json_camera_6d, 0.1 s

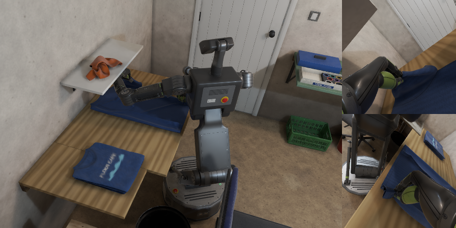R 97 -101 2090, -2 67 74, -32 70 -64, 0, tips 15 39 125, 22 51 126, 5 50 126, -13 47 121, -28 49 109. L -327 -278 2177, 6 34 94, -29 91 -31, 0, tips 14 -42 124, 22 -52 126, 4 -49 126, -13 -47 122, -28 -49 109. Base. Camera 1327, 7 -76 -65
{"right": {"position": [0.097, -0.101, 2.090], "rotation": [0.948, 0.247, -0.201, -0.318, 0.696, -0.644], "gripper": 0.000, "thumb": [0.015, 0.039, 0.125], "index": [0.022, 0.051, 0.126], "middle": [0.005, 0.050, 0.126], "ring": [-0.013, 0.047, 0.121], "little": [-0.028, 0.049, 0.109]}, "left": {"position": [-0.327, -0.278, 2.177], "rotation": [0.956, 0.251, -0.153, -0.287, 0.908, -0.306], "gripper": 0.000, "thumb": [0.014, -0.042, 0.124], "index": [0.022, -0.052, 0.126], "middle": [0.004, -0.049, 0.126], "ring": [-0.013, -0.047, 0.122], "little": [-0.028, -0.049, 0.109]}, "base": [0.000, 0.000, 0.000]}

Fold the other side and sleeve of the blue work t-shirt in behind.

{"right": {"position": [0.095, -0.098, 2.082], "rotation": [0.948, 0.245, -0.204, -0.319, 0.709, -0.629], "gripper": 0.000, "thumb": [0.022, 0.084, 0.097], "index": [0.017, 0.024, 0.111], "middle": [0.005, 0.036, 0.118], "ring": [-0.013, 0.047, 0.121], "little": [-0.028, 0.050, 0.109]}, "left": {"position": [-0.334, -0.268, 2.151], "rotation": [0.955, 0.249, -0.164, -0.283, 0.930, -0.236], "gripper": 0.000, "thumb": [0.022, -0.086, 0.097], "index": [0.019, -0.025, 0.112], "middle": [0.006, -0.033, 0.118], "ring": [-0.013, -0.048, 0.122], "little": [-0.028, -0.050, 0.109]}, "base": [0.000, 0.000, 0.000]}
